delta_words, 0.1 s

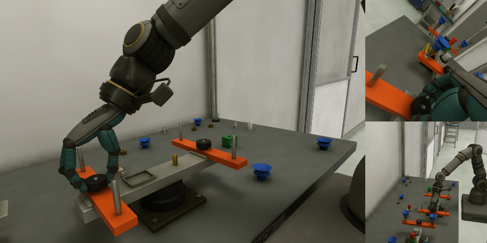R -139 153 288, 2 100 0, -92 1 -40, 22, tips 11 22 104, 19 57 105, 3 57 105. Base. Camera 247, -1 23 97, 100 6 0

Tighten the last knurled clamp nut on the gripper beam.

R right 0 cw 24 close 15t505528489i498481493m501492497 B500500500
